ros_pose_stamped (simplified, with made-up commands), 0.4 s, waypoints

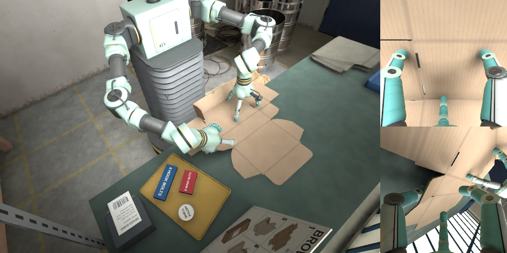R 632 -115 834, 0 70 -71, 0 71 70, 70, tips 0 -44 146, 37 21 146, -37 21 146. L 527 94 796, 3 0 -100, 51 -86 2, 142, tips 0 82 147, 71 -42 146, -72 -41 146. Base. Camera 954 -430 1503, -54 30 -78, 59 80 -10
right_pose: {position: {x: 0.6317, y: -0.1148, z: 0.8342}, orientation: {x: 0.003, y: -0.926, z: -0.378, w: 0.002}}
right_gripper: {position: 0.0702}
right_thumb: {thumb_x: 0.0000, thumb_y: -0.0437, thumb_z: 0.1465}
right_index: {index_x: 0.0370, index_y: 0.0211, index_z: 0.1462}
right_middle: {middle_x: -0.0373, middle_y: 0.0214, middle_z: 0.1461}
left_pose: {position: {x: 0.5274, y: 0.0944, z: 0.7959}, orientation: {x: 0.965, y: 0.262, z: 0.016, w: 0.004}}
left_gripper: {position: 0.1421}
left_thumb: {thumb_x: 0.0000, thumb_y: 0.0819, thumb_z: 0.1466}
left_index: {index_x: 0.0712, index_y: -0.0419, index_z: 0.1465}
left_middle: {middle_x: -0.0718, middle_y: -0.0414, middle_z: 0.1464}
base: {forward: 0.0000, left: 0.0000, turn_left: 0.000}

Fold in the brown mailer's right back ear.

right_pose: {position: {x: 0.6304, y: -0.0542, z: 0.8632}, orientation: {x: 0.002, y: -0.924, z: -0.382, w: 0.002}}
right_thumb: {thumb_x: 0.0000, thumb_y: -0.0430, thumb_z: 0.1465}
right_index: {index_x: 0.0373, index_y: 0.0212, index_z: 0.1462}
right_middle: {middle_x: -0.0377, middle_y: 0.0215, middle_z: 0.1462}
left_pose: {position: {x: 0.5267, y: 0.0944, z: 0.7834}, orientation: {x: 0.965, y: 0.262, z: -0.015, w: -0.003}}
left_thumb: {thumb_x: 0.0000, thumb_y: 0.0821, thumb_z: 0.1467}
left_index: {index_x: 0.0708, index_y: -0.0405, index_z: 0.1470}
left_middle: {middle_x: -0.0727, middle_y: -0.0402, middle_z: 0.1464}
base: {forward: 0.0001, left: 0.0000, turn_left: 0.000}
